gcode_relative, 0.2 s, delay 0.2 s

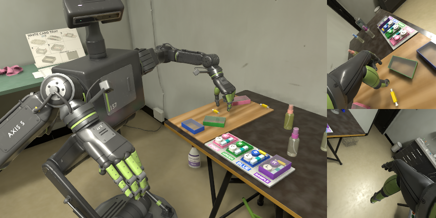R 379 -327 250, 0 0 -100, 100 0 0, 96, tips 15 -12 123, 21 106 124, 4 106 125, -13 107 122, -28 104 102. L 334 417 78, 1 0 -100, -89 45 -1, 36, tips 15 -12 124, 15 -82 125, 6 -44 74, -10 -40 66, -22 -39 59. Base. Camera 709 -628 620, -51 74 -44, 84 53 -8

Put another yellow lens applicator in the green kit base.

T2 G91 G1 X-14.6 Y12.8 Z-8.3 A0.0 B0.0 C0.0 S36.0
